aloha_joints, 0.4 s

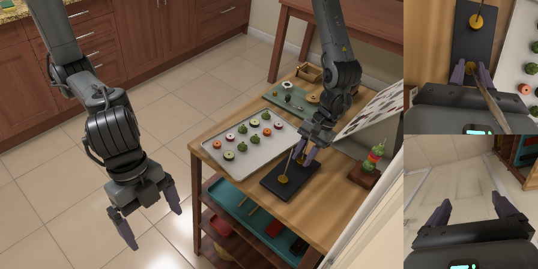R joints -4 -3 8 115 16 -91 -25, 456 -309 233, 34 0 -94, 0 100 0, 94. L joints 61 29 -115 54 -31 22 -148, 499 212 39, -1 -43 -90, -100 2 1, 29. Torso joints 770. Base. Camera 725 -443 760, -51 49 -71, 69 72 0
[1.058, 0.505, -2.007, 0.943, -0.536, 0.378, -2.579, 0.31, -0.069, -0.057, 0.146, 2.009, 0.282, -1.595, -0.439, 1.00, 0.770, 0.000, 0.000, 0.000]

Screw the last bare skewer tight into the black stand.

[1.080, 0.454, -2.065, 0.877, -0.554, 0.450, -2.662, 0.46, -0.068, -0.059, 0.148, 2.008, 0.282, -1.595, -0.441, 1.00, 0.770, 0.000, 0.000, 0.000]
